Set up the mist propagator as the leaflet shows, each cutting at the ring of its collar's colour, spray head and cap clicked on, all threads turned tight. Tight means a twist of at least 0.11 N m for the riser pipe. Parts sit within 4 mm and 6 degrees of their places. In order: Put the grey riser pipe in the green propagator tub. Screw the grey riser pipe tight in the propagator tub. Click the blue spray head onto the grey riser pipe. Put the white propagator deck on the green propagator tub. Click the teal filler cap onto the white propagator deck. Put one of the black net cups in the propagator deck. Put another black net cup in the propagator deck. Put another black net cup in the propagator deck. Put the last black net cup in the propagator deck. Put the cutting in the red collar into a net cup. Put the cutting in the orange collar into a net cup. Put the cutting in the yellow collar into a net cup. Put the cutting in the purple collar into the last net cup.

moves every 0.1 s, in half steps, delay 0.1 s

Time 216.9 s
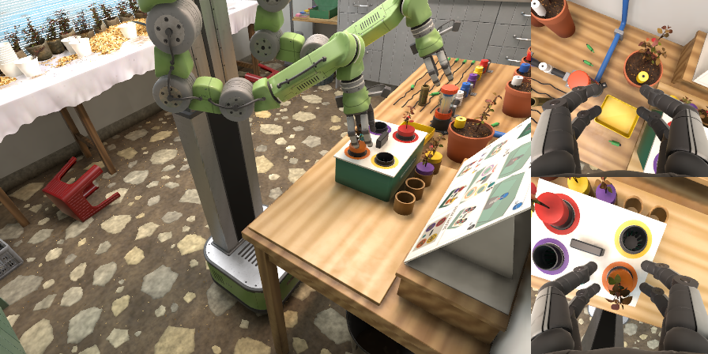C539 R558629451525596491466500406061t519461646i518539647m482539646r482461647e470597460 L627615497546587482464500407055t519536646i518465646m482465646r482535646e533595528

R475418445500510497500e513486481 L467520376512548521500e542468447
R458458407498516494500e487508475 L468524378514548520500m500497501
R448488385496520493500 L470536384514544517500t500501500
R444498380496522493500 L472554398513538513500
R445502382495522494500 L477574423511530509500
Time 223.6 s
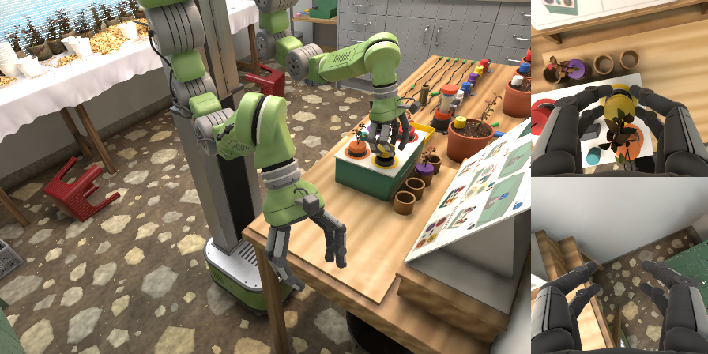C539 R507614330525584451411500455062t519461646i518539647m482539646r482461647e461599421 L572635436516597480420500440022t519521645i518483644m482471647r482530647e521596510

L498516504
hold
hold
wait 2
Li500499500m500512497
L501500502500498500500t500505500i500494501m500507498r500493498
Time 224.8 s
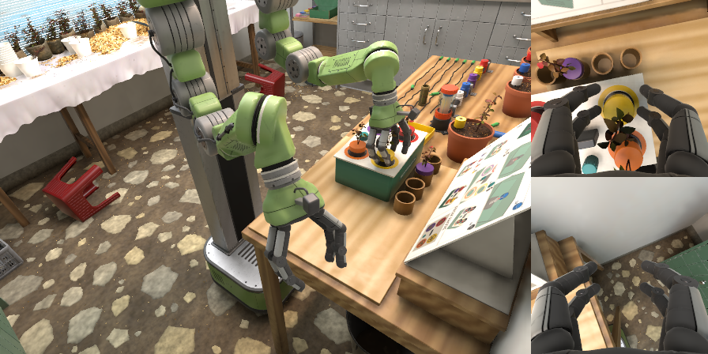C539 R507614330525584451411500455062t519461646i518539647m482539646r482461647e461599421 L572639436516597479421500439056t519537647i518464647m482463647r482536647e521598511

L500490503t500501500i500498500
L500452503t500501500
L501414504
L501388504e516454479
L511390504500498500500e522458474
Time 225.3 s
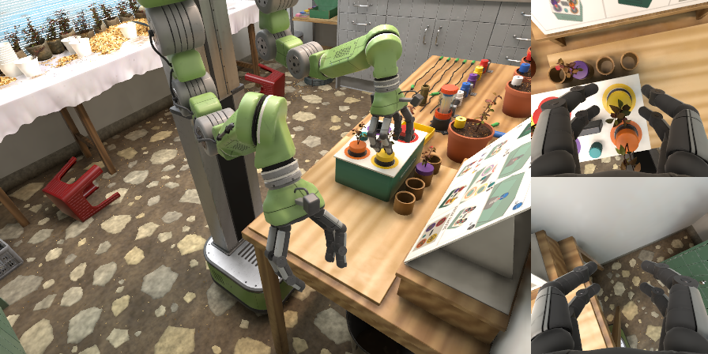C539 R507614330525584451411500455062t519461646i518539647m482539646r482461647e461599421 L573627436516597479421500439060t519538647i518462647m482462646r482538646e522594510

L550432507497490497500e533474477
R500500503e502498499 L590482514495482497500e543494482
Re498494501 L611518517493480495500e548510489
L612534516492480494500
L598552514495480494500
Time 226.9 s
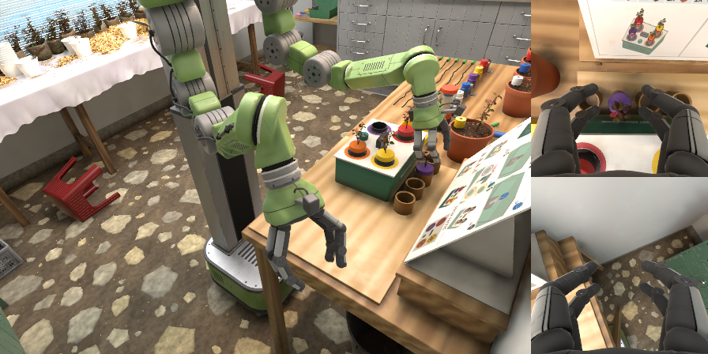C539 R507614330525584451411500454062t519461646i518539647m482539646r482461647e461598421 L605644440526594478435500424060t519538647i518462647m482462646r482538646e535602507

hold
L498514501496498495500
L498530501494498492500
L497544503495498494500
L497546503497500497500
L500540503
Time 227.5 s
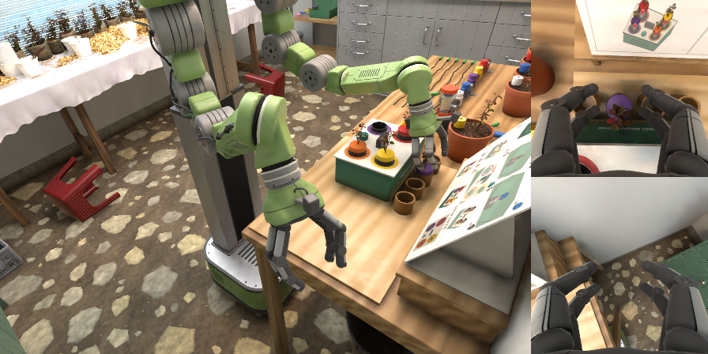C539 R507614330525584451411500455062t519461646i518539647m482539646r482461647e461598421 L605651439529592475436500423060t519538647i518462647m482462646r482538646e532605509

L500530503
L500516503
hold
hold
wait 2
Lt500494500i500506500m500506500r500494500
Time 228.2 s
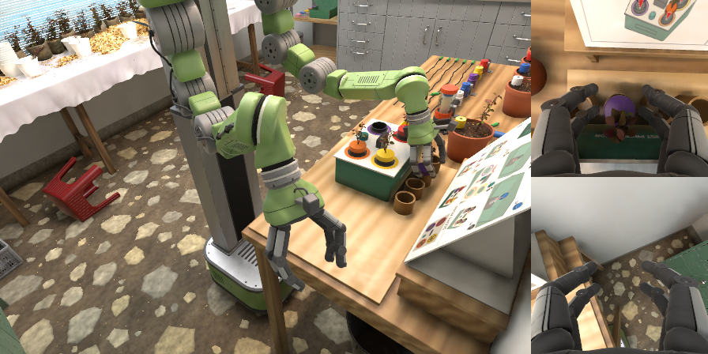C539 R507614330525584451411500455062t519461646i518539647m482539646r482461647e461598421 L605657440530592475435500424060t519538647i518462647m482462646r482538646e531608509

Lt500489500i500511500m500511500r500489500
Lt500488500i500512500m500512500r500488500
Lt500488500i500513500m500512500r500488500
Lt500499499i500502499m500503499r500497499
L498492501t500499499i500504498m500508498r500492498
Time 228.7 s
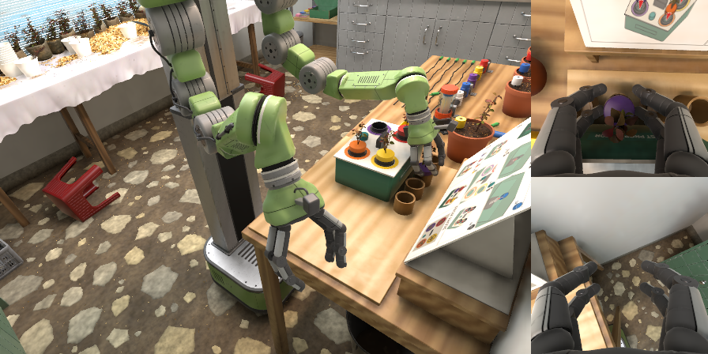C539 R507614330525584451411500454062t519461646i518539647m482539646r482461647e461598421 L605657440530592475435500424032t519524647i518476647m482470647r482530647e531608509

L498454501t500497498i500507497m500513496r500487496
L500408503t500495498i500508497
L496378508500498500500
L490372516500494500500
L479372534500488500500
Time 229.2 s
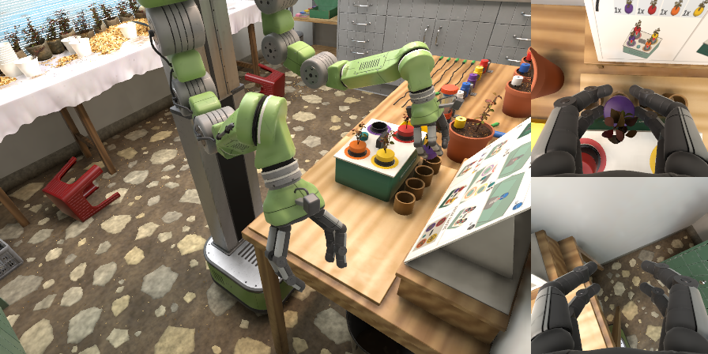C539 R507614330525584451411500455062t519461646i518539647m482539646r482461647e461598421 L605637440530592475436500423022t519521644i518483643m482470647r482529647e532603508

L468382553500482500500
L455400574501474502500
L446424592501466502500
L440450605501462502500e450496550
L437476608501460502500
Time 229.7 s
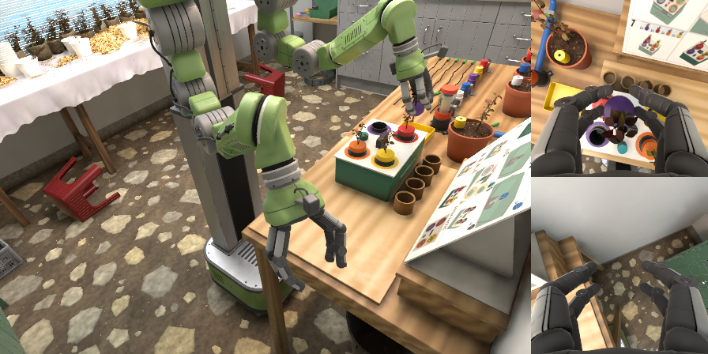C539 R507614330525584451411500454062t519461646i518539647m482539646r482461647e461598421 L594612458536592481454500411021t519520644i518483643m482470647r482529646e527595514

L441512601501462502500
L450546586503468503500
L466576562503476503500
L480592538504484502500
L488592520503492500500
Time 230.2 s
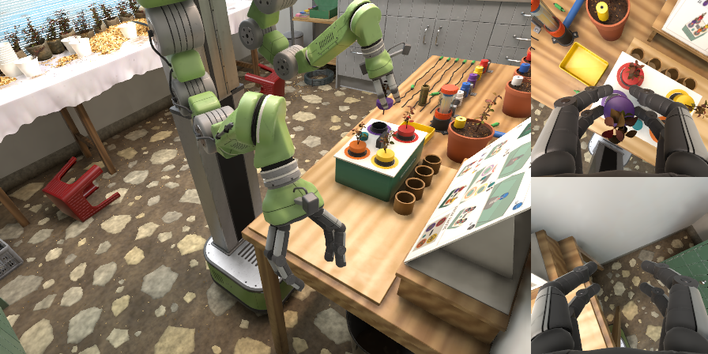C539 R507614330525584451411500454062t519461646i518539647m482539646r482461647e461598421 L582621479539592491480499402021t519520644i518483643m482470647r482529646e511602529

L495582509
L497560505
L498538504
L497518503
hold
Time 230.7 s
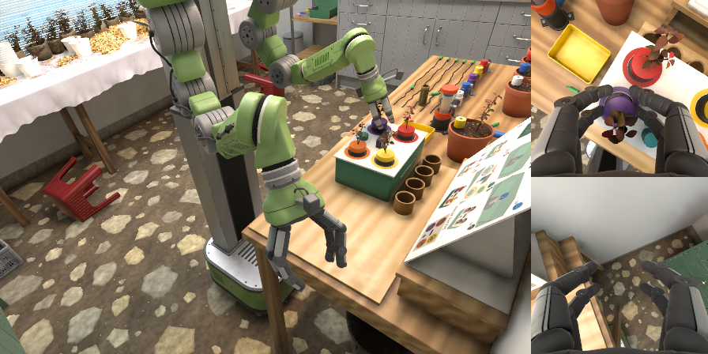C539 R507614330525584451411500454062t519461646i518539647m482539646r482461647e461598421 L581638481539592493482500402021t519520644i518483643m482470647r482529646e506611534

L498500501
hold
hold
Li500499501
Lt500505501i500494502m500507498r500493498
Lt500513502i500485503m500498500r500502500
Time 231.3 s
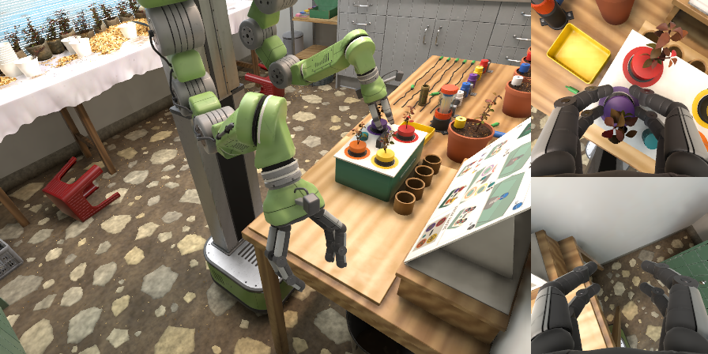C539 R507614330525584451411500454062t519461646i518539647m482539646r482461647e461598421 L581638481539592493482500402021t519520644i518483643m482470647r482529646e506612534

Lt500516502i500481502m500492500r500508500
L500498503500498500500t500512501i500485501m500492500r500509500
Lm500493500
Lm500497500r500503500
L500492503t500502500i500497500m500498500r500501500
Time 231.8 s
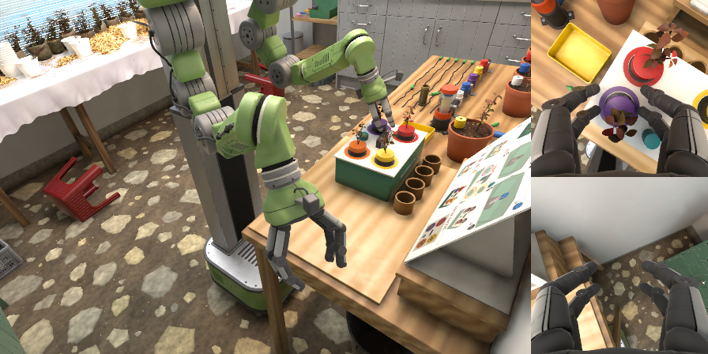C539 R507614330525584451411500455062t519461646i518539647m482539646r482461647e461598421 L581638481539592494483500401058t519537646i518464646m482463647r482538646e506612534

L504454505m500499500
Re502498499 L513412510499502498500e529480473
L534390519499502496500
L554392530499502496500
L578412544499502493500
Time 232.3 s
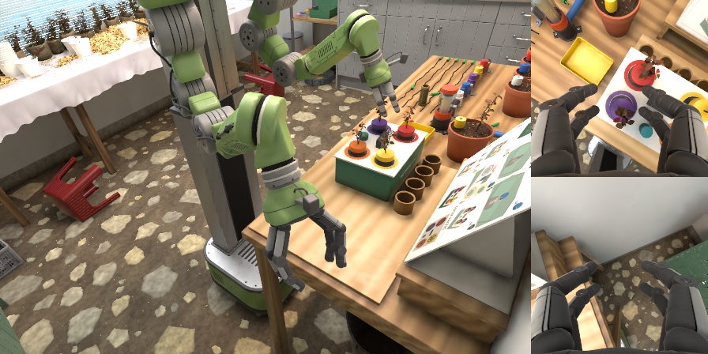C539 R507614330525584452411500454062t519461646i518539647m482539646r482461647e461598421 L584623482540591493482500402062t519539646i518461646m482461646r482538646e511607530

L597436554499504490500
L610460559498504488500
L616476564497504487500
L618488566496504485500
L610496562498504486500
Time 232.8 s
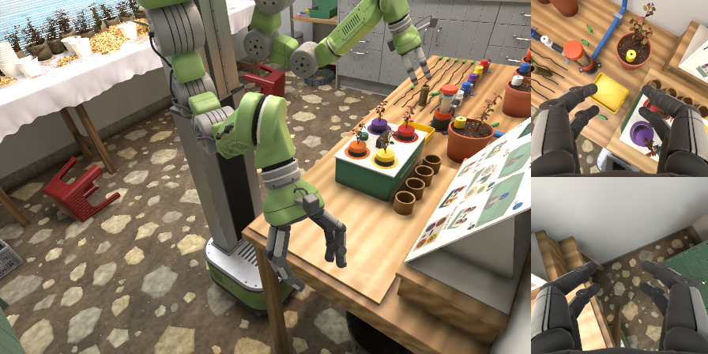C539 R507614330525584451411500454062t519461646i518539647m482539646r482461647e461598421 L610608496546588490479500402062t519539646i518461646m482461646r482538646e526600527

L583520546498504488500
L549544527498502491500
L520538512
hold
L497500500
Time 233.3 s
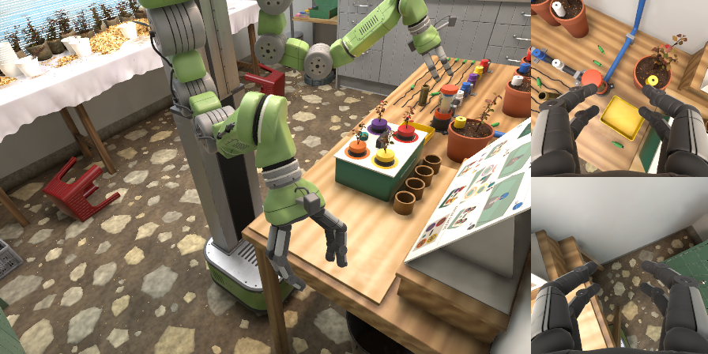C539 R508614330525584451411500454062t519461646i518539647m482539646r482461647e461598421 L629613506553584487476500403062t519539646i518461646m482461646r482538646e534604529

hold
hold
hold
hold
hold
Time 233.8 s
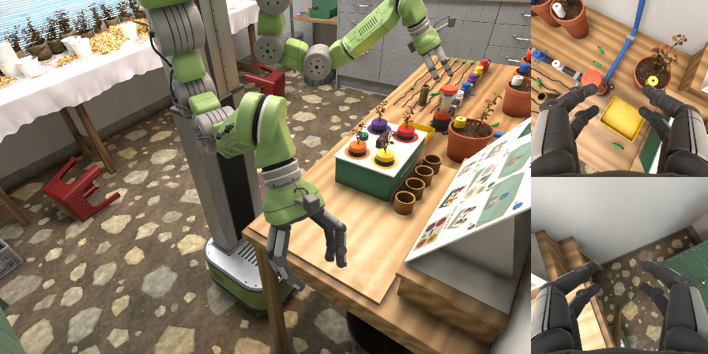C539 R507614330525584451411500454062t519461646i518539647m482539646r482461647e461598421 L629613506553584487477500403062t519539646i518461646m482461646r482538646e534604529

hold
hold
hold
hold
hold
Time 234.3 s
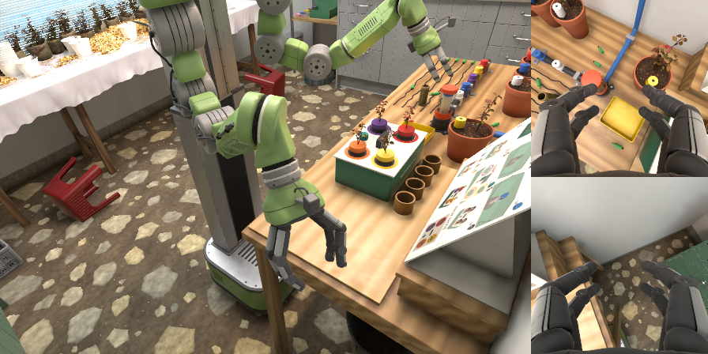C539 R507614330525584451411500455062t519461646i518539647m482539646r482461647e461598421 L629613506553584487477500403062t519539646i518461646m482461646r482538646e534604529

done
